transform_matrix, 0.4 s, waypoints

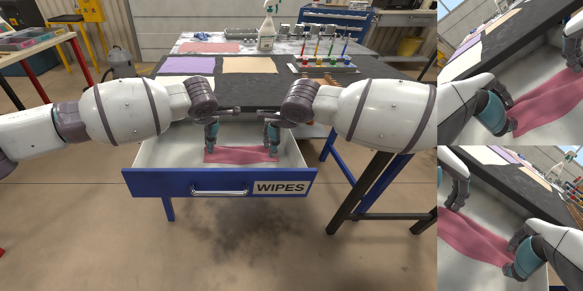R 811 -184 763, -10 1 -99, 99 -1 -10, 30, tips 21 33 153, 30 83 155, 6 83 155. L 831 28 763, -10 0 -99, -99 1 10, 31, tips 21 -32 153, 30 -84 154, 6 -83 155. Base. Head 0 40. Camera 264 0 1235, 77 0 -64, 0 -100 0
right matrix: 0.012 0.994 -0.105 0.811 1.000 -0.011 0.005 -0.184 0.004 -0.105 -0.994 0.763; gripper: 0.030; thumb: 0.021 0.033 0.153; index: 0.030 0.083 0.155; middle: 0.006 0.083 0.155
left matrix: -0.011 -0.995 -0.101 0.831 -1.000 0.012 -0.003 0.028 0.004 0.100 -0.995 0.763; gripper: 0.031; thumb: 0.021 -0.032 0.153; index: 0.030 -0.084 0.154; middle: 0.006 -0.083 0.155
base: 0.000 0.000 0.000
head: 0.000 0.699

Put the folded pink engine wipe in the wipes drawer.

right matrix: 0.011 0.999 -0.035 0.810 1.000 -0.010 0.014 -0.184 0.014 -0.035 -0.999 0.816; thumb: 0.021 0.032 0.153
left matrix: -0.003 -0.999 -0.035 0.830 -1.000 0.003 0.003 0.028 -0.003 0.035 -0.999 0.816; gripper: 0.030; thumb: 0.021 -0.033 0.153
head: -0.002 0.699
